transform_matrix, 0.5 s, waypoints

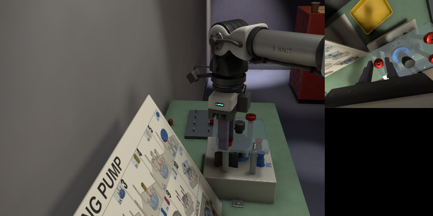R 638 81 994, 0 0 -100, -27 -96 0, 33. Base. Camera 645 715 1348, 19 -90 -40, -98 -18 -5
matrix: 0.962 -0.273 -0.004 0.638 -0.273 -0.962 0.001 0.081 -0.004 0.000 -1.000 0.994; gripper: 0.033
base: 0.000 0.000 0.000

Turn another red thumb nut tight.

matrix: 0.665 0.747 -0.004 0.638 0.747 -0.665 -0.001 0.082 -0.003 -0.002 -1.000 0.993
